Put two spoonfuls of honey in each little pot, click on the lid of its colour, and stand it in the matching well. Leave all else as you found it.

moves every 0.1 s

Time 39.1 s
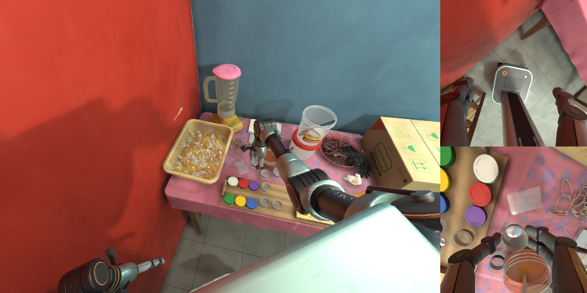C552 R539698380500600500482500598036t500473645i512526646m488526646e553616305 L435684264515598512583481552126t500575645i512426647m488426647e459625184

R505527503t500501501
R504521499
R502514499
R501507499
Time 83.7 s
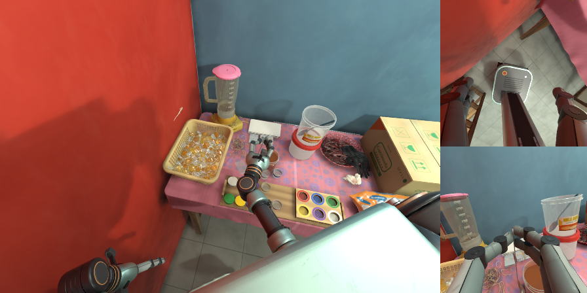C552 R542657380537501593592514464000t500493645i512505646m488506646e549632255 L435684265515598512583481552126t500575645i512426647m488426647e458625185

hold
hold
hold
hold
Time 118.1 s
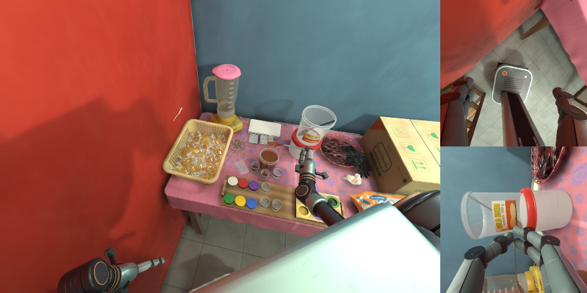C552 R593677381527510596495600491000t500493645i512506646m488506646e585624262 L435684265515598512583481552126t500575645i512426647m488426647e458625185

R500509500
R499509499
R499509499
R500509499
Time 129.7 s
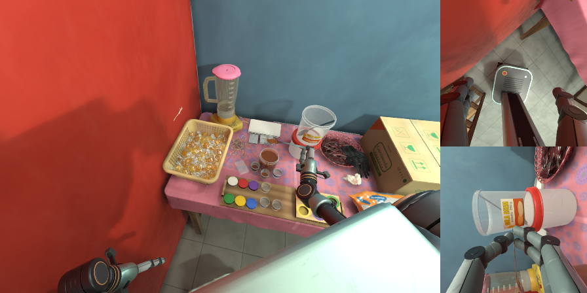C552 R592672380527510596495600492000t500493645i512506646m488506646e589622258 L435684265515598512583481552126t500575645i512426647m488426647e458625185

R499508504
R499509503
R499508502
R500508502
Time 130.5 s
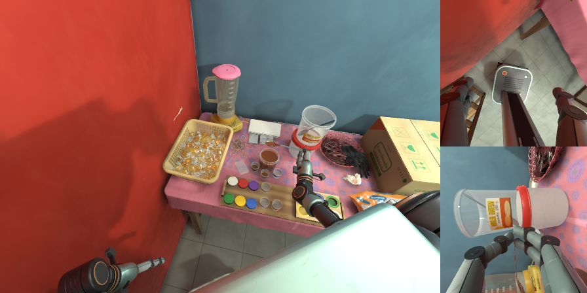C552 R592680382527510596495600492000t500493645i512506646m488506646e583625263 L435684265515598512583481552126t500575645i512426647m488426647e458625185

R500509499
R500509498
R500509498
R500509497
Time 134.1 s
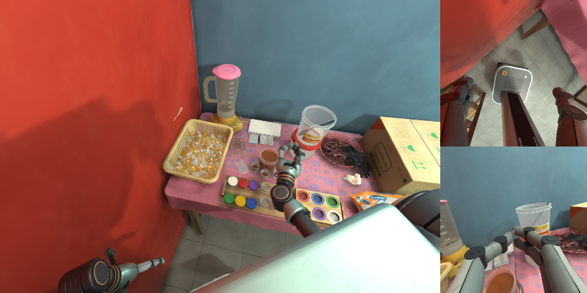C552 R569655370536501593592513464000t500493645i512506646m488506646e575628246 L435684265515598512583481552126t500575645i512426647m488426647e458625185

hold
hold
hold
hold
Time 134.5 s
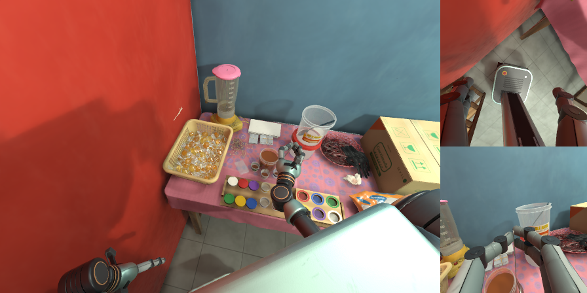C552 R569655370536501593592513464000t500493645i512506646m488506646e575628246 L435684265515598512583481552126t500575645i512426647m488426647e458625185

hold
hold
R503495493501500503500
R508492487502500508500
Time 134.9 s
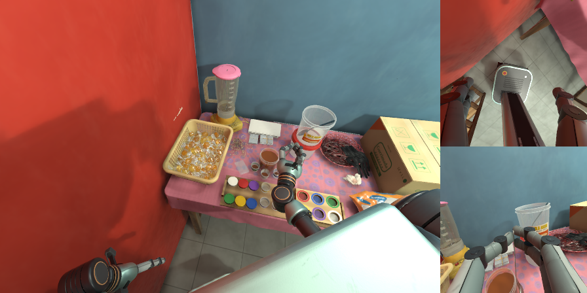C552 R570654368536501593592516464000t500493645i512506646m488506646e576627245 L435684265515598512583481552126t500575645i512426647m488426647e458625185

R520495486505500515500
R531501488507500522500
R539510488508500528500
R542517488509500532500
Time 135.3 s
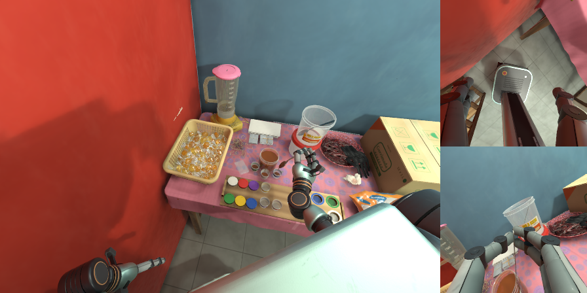C552 R583656364535505594581549467000t500493645i512506646m488506646e589621243 L435684265515598512583481552126t500575645i512426647m488426647e458625185

R541524488510500534500
R538528488510501535500
R532531489509501534500
R526533492509500533500
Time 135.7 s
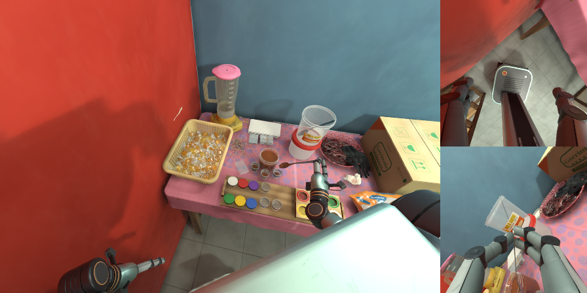C552 R598668359532508594547585477000t500493645i512506646m488506646e598615243 L435684265515598512583481552126t500575645i512426647m488426647e458625185

R521535494509500532500
R516536495509500531500
R511535496508501529500
R506531497507500526500
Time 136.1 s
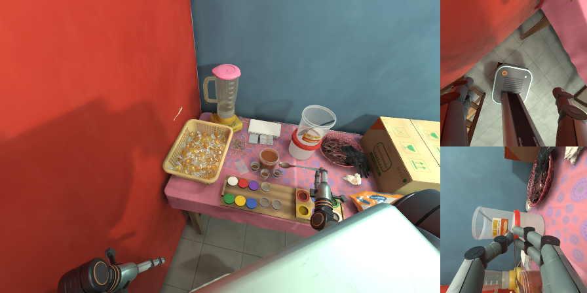C552 R604683358528509595507599488000t500493645i512506646m488506646e593619247 L435684265515598512583481552126t500575645i512426647m488426647e458625185

R503525498506500522500
R500518499504500517500
R489509514502500510500
R472502536500500503500
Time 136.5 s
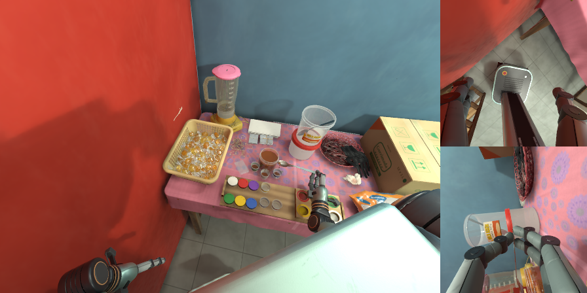C552 R602690361526509596487599494000t500493645i512506646m488506646e587623253 L435684265515598513583481552126t500575645i512426647m488426647e458625185

R465489544498501492500
R469477537495501481500
R477472522492500473500
R481473511490499469500
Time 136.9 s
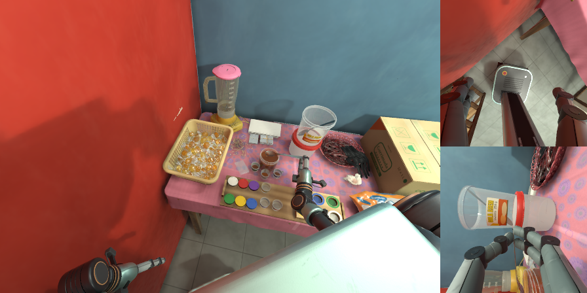C552 R590682375529509595516598485000t500493645i512506646m488506646e582626258 L435684265515598512583481552126t500575645i512426647m488426647e458625184

R484478504491499469500
R489487503495499479500
R493496504498497488500
R492501507498494490500
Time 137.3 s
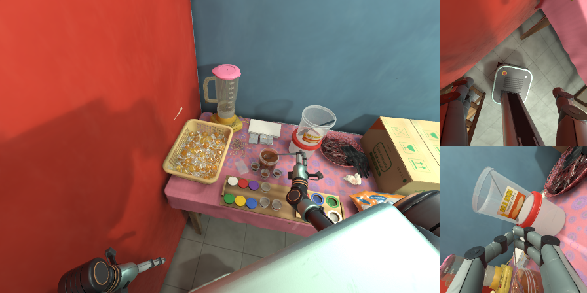C552 R586678377529508595543588480000t500493645i512506646m488506646e581626258 L435684265515598512583481552126t500575645i512426647m488426647e458625185

R491503509498492487500
R489503511497490485500
R489505511497488485500
R490508512499487489500
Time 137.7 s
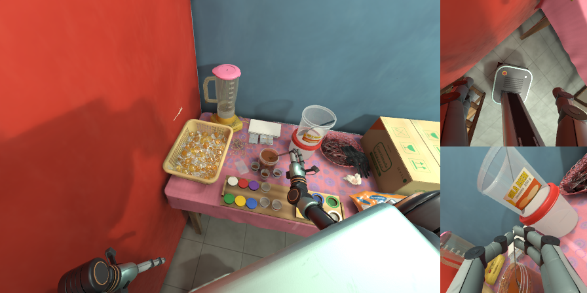C552 R581680382515507599563576485000t500493645i512506646m488506646e580626262 L435684265515598512583481552126t500575645i512426647m488426647e458625185

R492510509500488494500
R494508507500491497500
R497505504499495498500t500516491i500487494m500486493
Rt500504499i500497499m500496499
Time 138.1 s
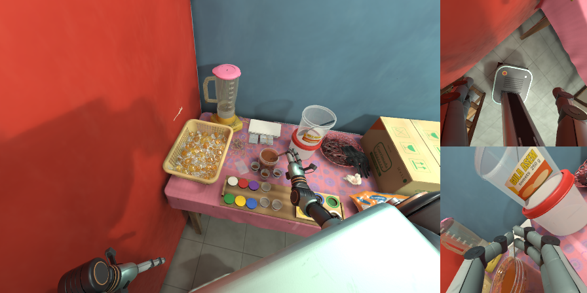C552 R579684385505507600567573491000t500493645i512506646m488506646e579626267 L435684265515598512583481552126t500575645i512426647m488426647e458625185

R499499499500499500500t500499500i500501500m500501500
Rt500498500i500502500m500502500
Rt500497499i500503499m500503499
Rt500495500i500506500m500505500
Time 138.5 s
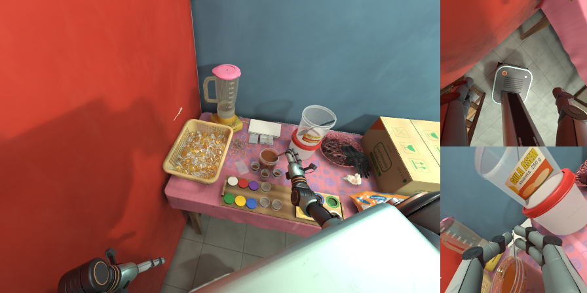C552 R579683385504507600567574492003t500490645i512509646m488509646e579626268 L435684265515598512583481552126t500575645i512426647m488426647e458625185

Rt500490500i500510500m500510500
hold
hold
hold
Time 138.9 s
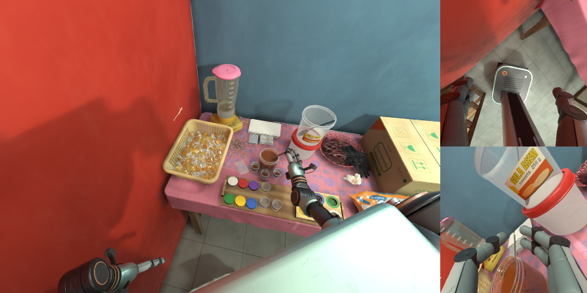C552 R579683385504507600567574492020t500481645i512518646m488518646e579626267 L435684265515598512583481552126t500575645i512426647m488426647e458625185

hold
hold
R498501500501500499500
R495504500502500499500
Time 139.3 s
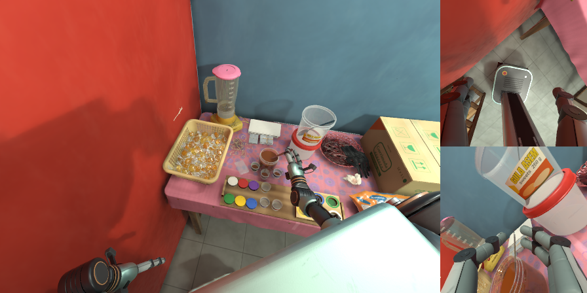C552 R578684385504506600568573493021t500480645i512519646m488519646e578626268 L435684265515598512583481552126t500575645i512426647m488426647e458625185

R493507500504501499500
R491509500504501499500
R491508501504501499500
R493506500
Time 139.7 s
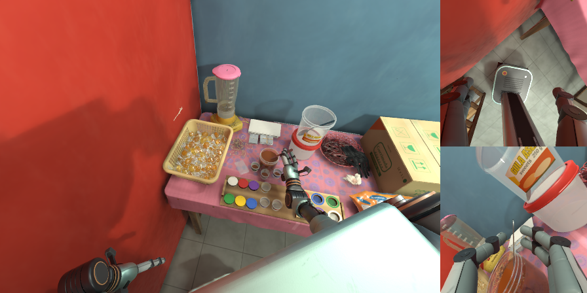C552 R575688386506500600569572496021t500480645i512519646m488519646e571628274 L435684265515598512583481552126t500575645i512426647m488426647e458625185

hold
R499500499501500500500
hold
Rt500504500i500496500m500496500
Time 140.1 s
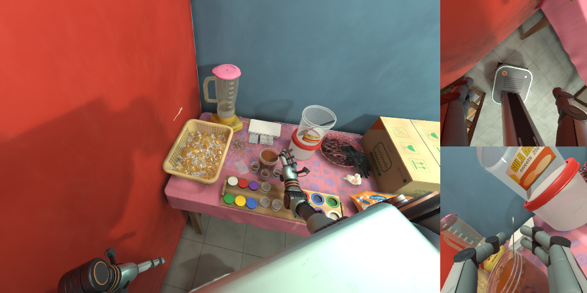C552 R574688386506499600569572497021t500480645i512518646m488519646e569628276 L435684265515598512583481552126t500575645i512426647m488426647e458625185

hold
Ri500496500
Rt500504500i500496500m500496500
Rt500504500i500496500m500496500
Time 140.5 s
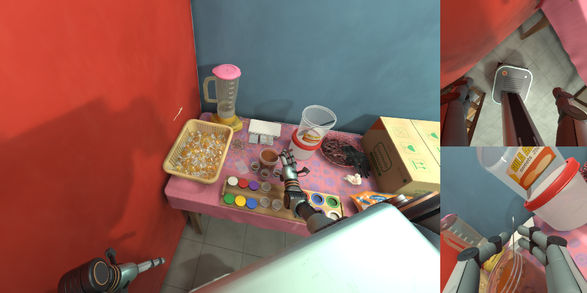C552 R574688386506500600569572496011t500485645i512514646m488514646e569628276 L435684265515598512583481552126t500575645i512426647m488426647e458625185

Ri500496500m500496500
Rt500504500i500496500m500496500
Rt500504500i500496500m500496500
Rt500504500i500496500m500496500
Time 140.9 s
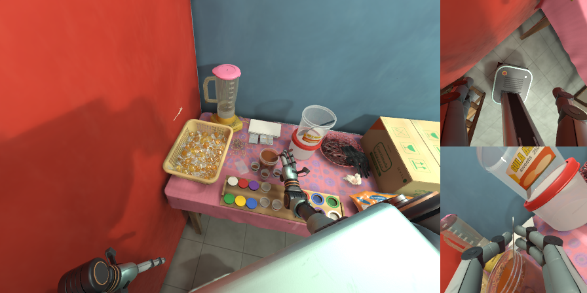C552 R574688386506500600569572496003t500489645i512510646m488510646e569628276 L435684265515598512583481552126t500575645i512426647m488426647e458625185

Rt500504500i500495500m500496500
Rt500499500i500495500m500496500
Rt500504498i500496498m500497499
Rt500515492i500489494m500490495
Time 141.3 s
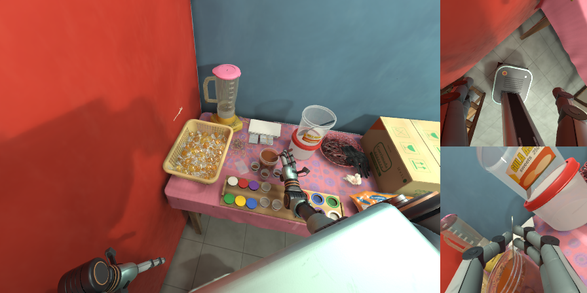C552 R574688386506500600569572496000t500490645i512506647m488506646e569628276 L435684265515598512583481552126t500575645i512426647m488426647e458625185

Rt500525485i500483490m500484491
Rt500526484i500481489m500482490
hold
Ri500481490
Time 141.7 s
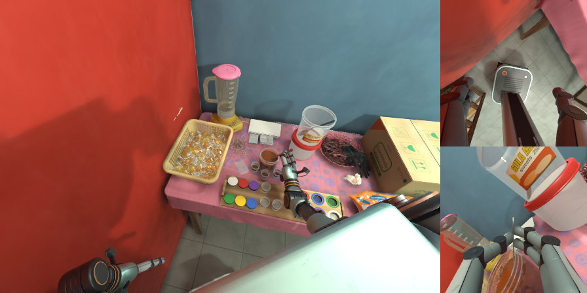C552 R574688386506499600569572496000t500493644i512506646m488505645e569628276 L435684265515598512583481552126t500575645i512426647m488426647e458625185

hold
hold
hold
R500498498500501500500
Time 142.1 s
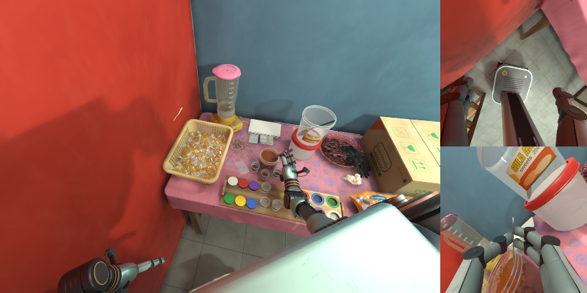C552 R574688386506500600569572496000t500493644i512506646m488505645e569628276 L435684265515598512583481552126t500575645i512426647m488426647e458625185

R500496497499504499500
R500494495498508498500
R500491493497512497500
R499489492496514497500
